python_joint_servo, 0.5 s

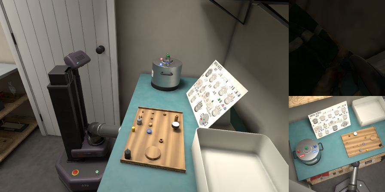R joints 38 66 81 73 87 -61 -131, 727 -11 437, 3 -1 -100, 99 -15 3, 12, tips 17 28 107, 18 65 108, 7 45 63, -10 42 56, -22 42 51. Torso joints 85. Base. Camera 323 -998 1394, 9 85 -51, 100 -8 4
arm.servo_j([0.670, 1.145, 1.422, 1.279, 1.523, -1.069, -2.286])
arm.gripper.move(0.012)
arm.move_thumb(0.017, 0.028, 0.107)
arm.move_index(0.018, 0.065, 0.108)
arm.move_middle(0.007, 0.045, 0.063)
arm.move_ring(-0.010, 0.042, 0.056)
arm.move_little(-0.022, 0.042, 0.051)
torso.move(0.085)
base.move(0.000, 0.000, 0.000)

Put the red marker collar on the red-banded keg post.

arm.servo_j([0.866, 1.017, 1.522, 1.561, 1.408, -0.907, -2.154])
arm.gripper.move(0.000)
arm.move_thumb(0.017, 0.033, 0.104)
arm.move_index(0.019, 0.058, 0.105)
arm.move_middle(0.007, 0.045, 0.062)
